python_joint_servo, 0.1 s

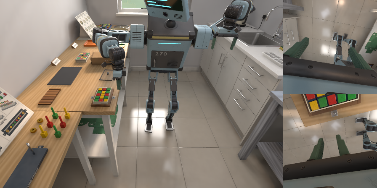R joints -42 132 71 88 -77 88 -56, 557 -322 121, -1 -1 -100, -100 -5 1, 34. L joints 30 129 27 121 -43 90 -140, 332 320 299, 0 0 -100, 0 -100 0, 110. Torso joints 394. Base. Camera 1367 -139 675, -80 -5 -60, -6 100 1
right.servo_j([-0.738, 2.296, 1.246, 1.540, -1.345, 1.535, -0.975])
right.gripper.move(0.034)
left.servo_j([0.525, 2.248, 0.465, 2.120, -0.745, 1.572, -2.438])
left.gripper.move(0.110)
torso.move(0.394)
base.move(0.000, 0.000, 0.000)

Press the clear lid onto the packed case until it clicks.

right.servo_j([-0.739, 2.294, 1.246, 1.539, -1.345, 1.534, -0.977])
left.servo_j([0.524, 2.251, 0.467, 2.120, -0.743, 1.571, -2.437])
base.move(-0.012, 0.030, 0.000)
